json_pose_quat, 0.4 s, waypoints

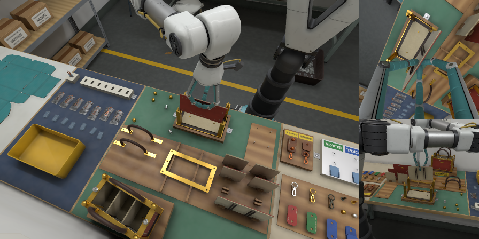R 406 -221 196, -2 -6 -100, 99 16 -3, 1, tips 0 -8 200, 5 4 199, -5 4 199. Base. Camera 773 -84 740, -44 -28 -86, -49 87 -4
{"arm": {"position": [0.406, -0.221, 0.196], "rotation": [0.010, 0.649, 0.760, -0.028], "gripper": 0.001, "thumb": [0.000, -0.008, 0.200], "index": [0.005, 0.004, 0.199], "middle": [-0.005, 0.004, 0.199]}, "base": [0.000, 0.000, 0.000]}

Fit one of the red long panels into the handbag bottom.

{"arm": {"position": [0.407, -0.221, 0.186], "rotation": [0.006, 0.649, 0.760, -0.020], "gripper": 0.003, "thumb": [-0.001, 0.006, 0.195], "index": [-0.005, -0.005, 0.194], "middle": [0.006, -0.008, 0.193]}}
